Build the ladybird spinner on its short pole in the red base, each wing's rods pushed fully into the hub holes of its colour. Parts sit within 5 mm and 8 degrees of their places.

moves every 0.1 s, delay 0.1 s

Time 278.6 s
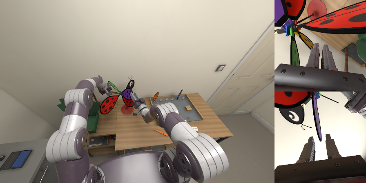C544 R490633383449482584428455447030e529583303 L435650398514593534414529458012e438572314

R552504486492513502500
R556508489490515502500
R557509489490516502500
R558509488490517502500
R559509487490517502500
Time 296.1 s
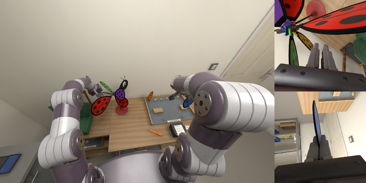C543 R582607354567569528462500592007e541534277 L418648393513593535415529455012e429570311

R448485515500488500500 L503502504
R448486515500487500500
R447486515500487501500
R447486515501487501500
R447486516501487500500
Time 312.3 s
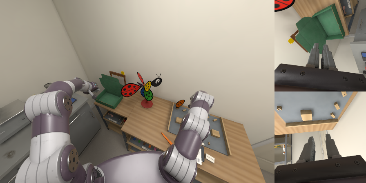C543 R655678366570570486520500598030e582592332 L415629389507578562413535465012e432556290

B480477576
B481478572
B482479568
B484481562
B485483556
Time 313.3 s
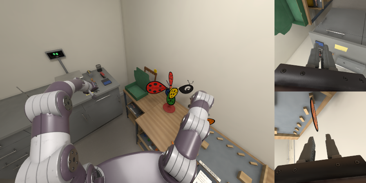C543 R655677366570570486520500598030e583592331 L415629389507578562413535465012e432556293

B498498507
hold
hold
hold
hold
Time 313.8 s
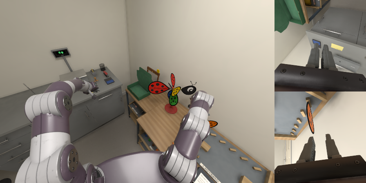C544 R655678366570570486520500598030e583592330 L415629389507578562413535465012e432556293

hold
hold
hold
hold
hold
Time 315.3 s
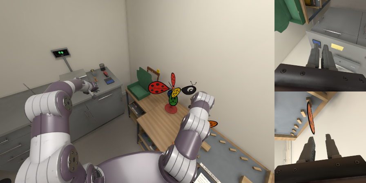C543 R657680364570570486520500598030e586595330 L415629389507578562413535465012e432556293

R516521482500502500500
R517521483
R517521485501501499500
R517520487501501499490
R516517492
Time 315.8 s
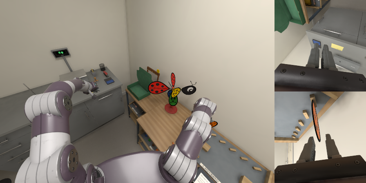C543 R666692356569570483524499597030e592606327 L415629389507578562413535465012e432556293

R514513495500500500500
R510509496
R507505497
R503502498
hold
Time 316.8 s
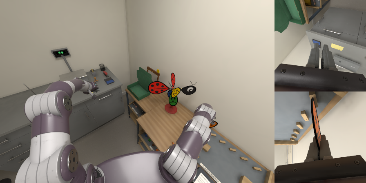C543 R672699354569571483524500597007e595614325 L415629389507578562413535465012e432556293

R499497499
R499492499
R499486499
R499478499
R499471499
R499461498
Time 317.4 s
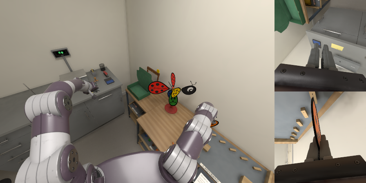C543 R672692354569570483524500597007e594606325 L415629389507578562413535465012e432556293

R498452498
R498446498
R498445498
R499448498
R499453498
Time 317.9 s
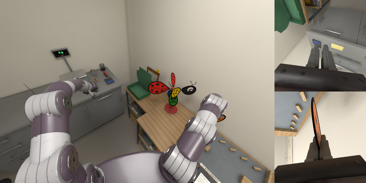C543 R672666354569570484524499597007e591585321 L415629389507578562413535465012e432556293

R499465498
R499478499
R500489499
hold
hold
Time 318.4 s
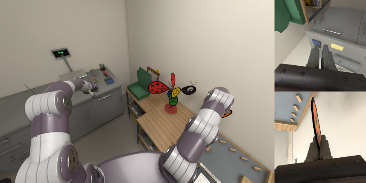C543 R672653354569571483524500597007e590579320 L415629389507578562413535465012e432556293

hold
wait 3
R498499499
hold
hold
R499498498
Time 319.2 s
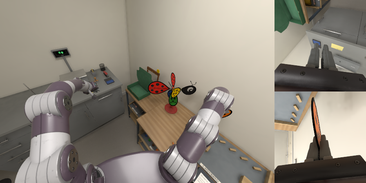C543 R672653354569571483524500597007e590579320 L415629389507578562413535465012e432556293

hold
B501501498
B502502492
B504504484
B506507475
B509510467
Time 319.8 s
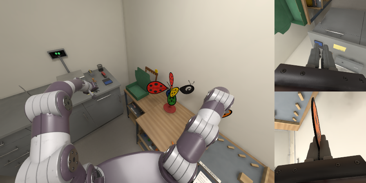C543 R672653354569571483524500597007e589578321 L415629389507578562413535465012e432556292

B511512459
B513514452
B515515445
B517517438
B518518433
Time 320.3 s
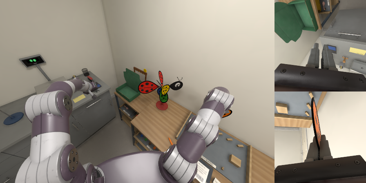C543 R672653354569571483524500597007e589578320 L415629389507578562413535465012e432556293

R499499499 B519519429
B521520425
B522522422
B522522420
B522522419
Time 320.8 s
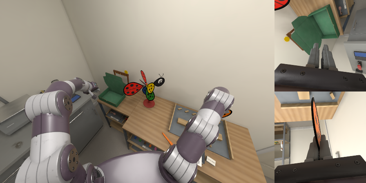C543 R672653354569571483524500597007e590578320 L415629389507579562413535465012e432556293

B522522419
B522521420
B521521422
B520521425
B520520429
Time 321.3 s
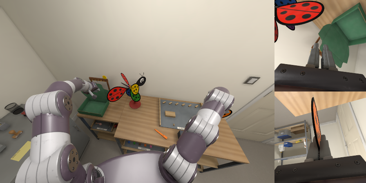C543 R672653354569571483524500597007e589579321 L415629389507579561413535465012e432556290

B519518433
B517517438
B515515444
B513513451
B511511458
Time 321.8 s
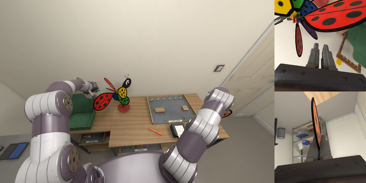C544 R672653354569571483524500597007e590578319 L415630389507579561413535465012e432556293

B509510466
B507508474
B504505483
B502502491
hold
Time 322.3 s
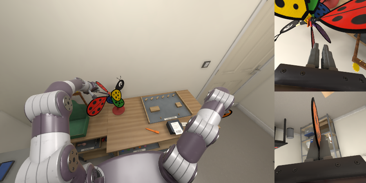C544 R672653354569571483524500597007e590578319 L415630389507579561413535465012e432556292

hold
hold
hold
R497498499 L498500499
R493495500500499500500 L498502499499500500500
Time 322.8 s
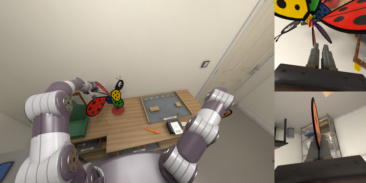C543 R672653354569571483524500597007e589578320 L415629389507578562413535465012e432556293

R487492501500498500500 L498504499498500499500
R476485503501496500500 L497505500497500499500
R465480505500494500500 L496506500497499499500
R456477506500493500500 L496508499496499499500
R452477506500492500500 L496508499496500499500
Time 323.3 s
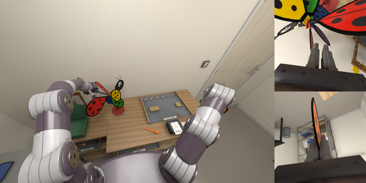C543 R657645357571570490515499599007e579565317 L414633389508582557414534462012e431558296

R451476506500491500500 L496508500496500499500
R451477506500491500500 L497507500496500499500
R450478506500491501500 L497507500497500499500
R450477507500491501500 L497507500497500500500
R450478507501490500500 L497507500496499500500
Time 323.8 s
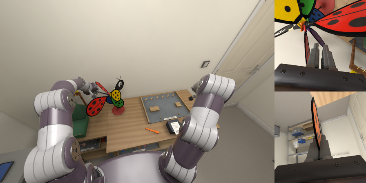C543 R631632361572570503497498600007e562550310 L412638390509586551414533460012e429561300

R450479507501490500500 L497507500496499499500
R449479507500490500500 L497508500497500499500
R449478507500489500500 L497508499497500499500
R450479507500489500500 L497507500496499499500
R450480507500489501500 L497507500496499499500
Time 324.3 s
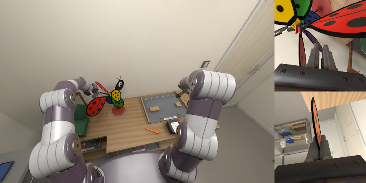C543 R603621365571568519477498597007e548541299 L411642391510589544416531456012e428565305

R449480508501488501500 L498507500496500499500
R449480508501488500500 L498506500496500499500
R449481508500488500500 L498507500497500499500
R448481508500488500500 L497507500497500500500
R448482508501487500500 L498506500497500500500
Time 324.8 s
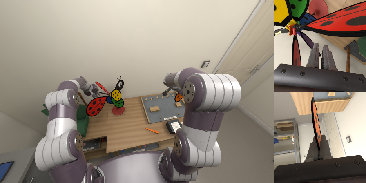C543 R575611370565568535455497590007e540537289 L410647391512592537416529454012e426569309

R448482508501486500500 L499504500498499499500
R448482508500486500500 L499502499
R448483508500487500500 L500500499500500500500
R448483509501486500500
R447484509501485500500
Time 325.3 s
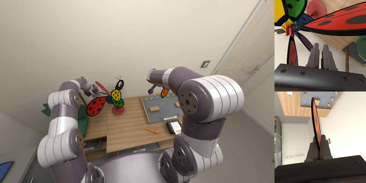C543 R547602374555567551434497575007e535535284 L410648392512593535417529453012e426571310

R447485509501485500500
R446485509501485500500
R445486509501485500500
R445487509500485500500
R445487510501484500500
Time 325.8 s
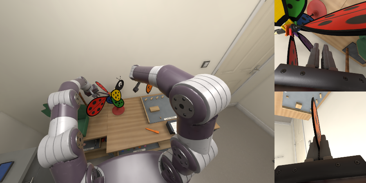C543 R520595379541566563418497557007e531536285 L410648392512593535417529453012e426571310

R445488510501484500500
R445490509501484500500
R445492509501483500500
R444493510501483500500
R444494510502483500500
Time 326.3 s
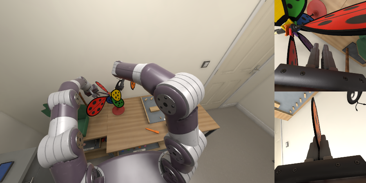C543 R490590384522565573405497531007e523538289 L410648392512593536417529453012e426571310

R444498510502482499500
R444500510501482499500
R444504511501482500500
R445509512502481500500
R448515512502481500500
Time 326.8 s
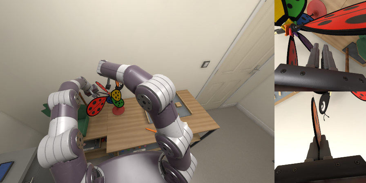C543 R456592390496563577400499495007e509546298 L410648392512593536417529453012e426570310

R452521512501481500500
R461527511501482500500
R471529510502484500500
R481528508502487500500
R488526506501490500500
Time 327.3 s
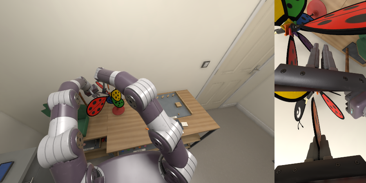C544 R436606396474562574406500466007e501555306 L410648392512593536417529453012e426570310

R494520504500493500500
R498513501
R501507499
hold
R502499499
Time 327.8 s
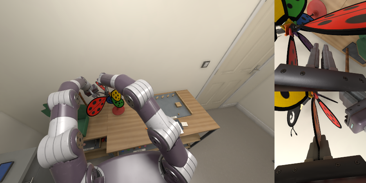C544 R434613397469562572408500460007e500557308 L410648391512593536417529453012e426570310

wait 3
R502499499
R504499499 L503498499
hold
R503499499
hold
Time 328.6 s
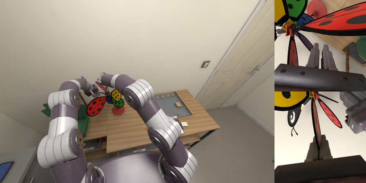C543 R435613397469562572408500460007e500557308 L410648392512593536417529453012e426570310

hold
R500501502500500501500
R500503504500501501500
R500504503
R500504502
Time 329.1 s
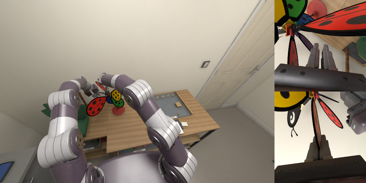C543 R434615399469562572408500461007e499559309 L410648392512593536417529453012e426570310

hold
hold
hold
hold
R501500498501499501500
R501501498
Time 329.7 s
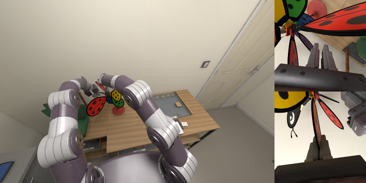C543 R434615399469562572408500461007e499559310 L410648392512593536417529453012e426570310

R502501498501499500500
R502501499
R502501499
R502502499
R501502499
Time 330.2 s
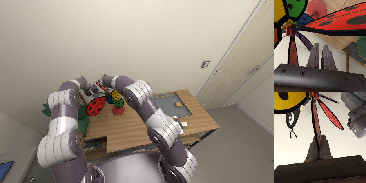C543 R434617399468561573408500460007e499559310 L410648392512593536417529453012e426570310

R501502499
R501501499
hold
hold
hold
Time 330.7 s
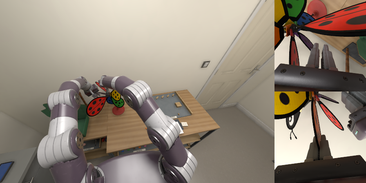C543 R434618399468561573408500460007e499560310 L410648392512593536417529453012e426570310

hold
R501499500499500499500
R499500501499500498500
R498501503498501497500
R497501503497501496500
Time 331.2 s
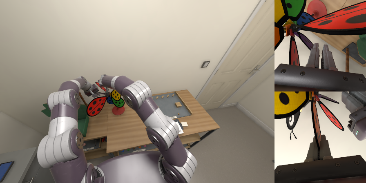C543 R433618400470563572408501460007e497562311 L410648392512593536417529453012e426570310

R496501503497500496500
R497502502497500497500
R499503501498500498500
R501505500
R502507500
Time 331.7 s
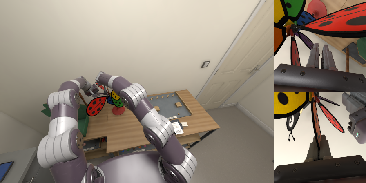C543 R431619402474568569408505460007e495566314 L410648392512593536417529453012e426570310

R502510499
R502512500
R503514501
R503514501
R503513501
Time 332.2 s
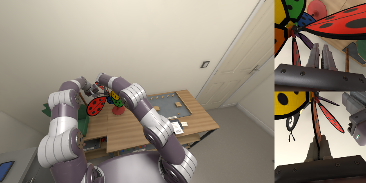C543 R430620403473567570408505460007e494567315 L410648392512593536417529453012e426571311

R503511501
R503508500
R503504500
R503500500
R503497499
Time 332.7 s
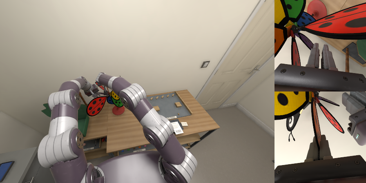C543 R431620402474568569408505460007e494567314 L410648392512593536417529453012e426571311

R502495498
R502495498
hold
hold
R501498499
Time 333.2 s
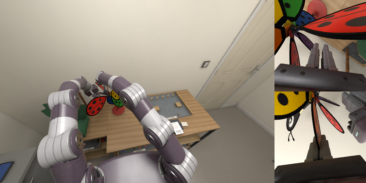C543 R431619402474568568408505460007e495566313 L410648392512593536417529453012e426570310

hold
hold
hold
hold
R502501498
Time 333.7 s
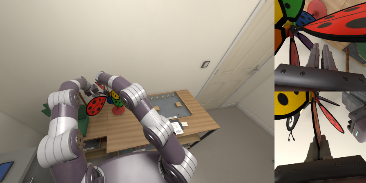C544 R431619402474568568408505460007e495566313 L410648392512593536417529453012e426570310

R502502498500500500523
R501501499
hold
R502500499
R502498498 L501498499
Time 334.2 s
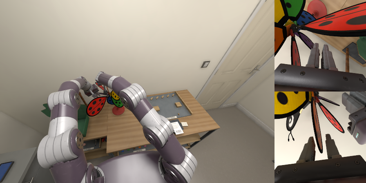C544 R431620402474568568408505460030e495566314 L410648392512593536417529453012e426570310

R502493497 L498493499
R502486496 L493487498
R503475493 L484479495503500501500
R505467487500500500509 L477472492507500502522
R508465476 L474471489511500503500
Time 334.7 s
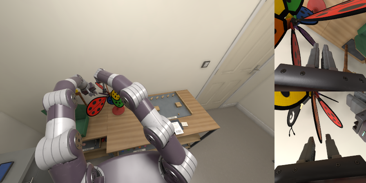C544 R432610399474568568408505460039e497562310 L403640390511591540416530455016e424566305

R512467467500500500508 L474474487515500504529
R515472465 L476477488516500505500
R515477467500500500503 L479481489514500504505
R512485476 L485487493510500503500
R508491486 L491492496506500502500
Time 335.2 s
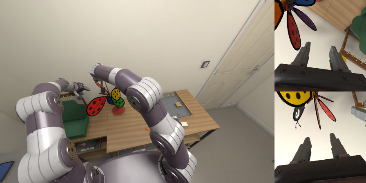C543 R438596384473567569408505460050e505548299 L390629385505578562414535463050e422559294

R504497494499500499500 L496496499
hold
R501499498
L502498498
hold
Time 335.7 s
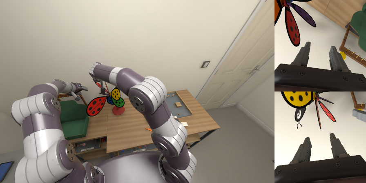C543 R438595382474568568408505460050e507547297 L389628385504577564414535464050e422559292

hold
L502499499
L502499499
L502499499501500500500
hold
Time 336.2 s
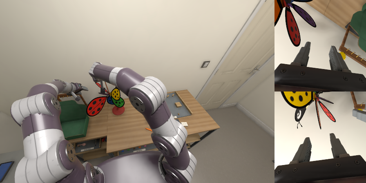C543 R438595382474568568408505460050e506547297 L389628384504577564414535464050e422559292

hold
hold
hold
hold
hold
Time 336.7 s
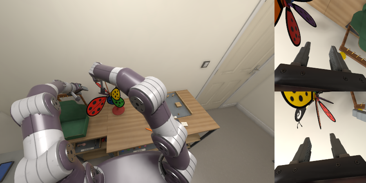C543 R438595382474568568408505460050e506547297 L389628384504577564414535464050e422559292

hold
hold
hold
hold
hold
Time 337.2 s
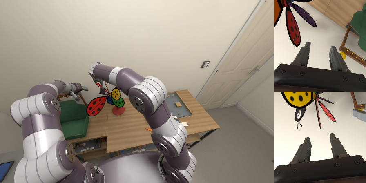C543 R438595382474568568408505460050e506547297 L389628384504577564414535464050e422559292

done
